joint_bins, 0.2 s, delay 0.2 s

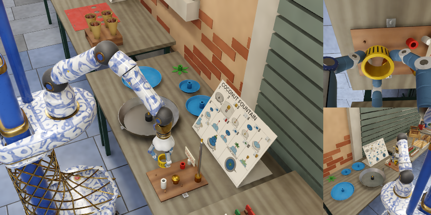R joints 50 48 -13 86 13 46 -27, 335 -457 853, 0 -1 -100, 76 -65 1, 47, tips 0 -30 146, 28 16 146, -28 17 146. Torso joints 541. Base. Camera -209 -1320 2046, 40 64 -66, 85 -53 0

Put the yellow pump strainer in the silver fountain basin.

111 112 127 150 126 122 143 59 128 128 128 128 128 128 128 128 128 128 128 128 128
